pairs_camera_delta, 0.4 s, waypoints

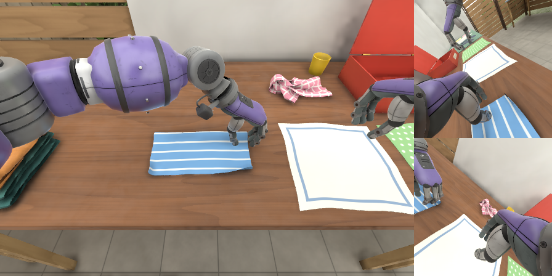R 340 -26 415, 0 66 75, -17 -74 65, 27, tips 15 26 125, 21 68 126, 4 68 125, -12 68 121. L 95 8 495, 0 66 75, -100 3 -3, 27, tips 15 -26 125, 21 -68 126, 4 -67 125, -12 -68 122. Base. Head 0 49. Camera 428, 0 -66 -75

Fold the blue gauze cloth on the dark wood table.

R: position x=+12 y=-4 z=+3 rotation rx=+0.0 ry=+0.1 rz=+0.0 grip=+1 thumb thumb_x=+0 thumb_y=+0 thumb_z=+0 index index_x=+0 index_y=+1 index_z=+0 middle middle_x=+0 middle_y=-1 middle_z=+0 ring ring_x=+0 ring_y=-1 ring_z=+0 | L: position x=+4 y=+23 z=+26 rotation rx=+0.2 ry=+1.7 rz=+1.9 grip=-1 thumb thumb_x=+0 thumb_y=+0 thumb_z=+0 index index_x=+0 index_y=-1 index_z=+0 middle middle_x=+0 middle_y=-1 middle_z=+0 | base forward=+0 left=+0 turn_left=+0.0
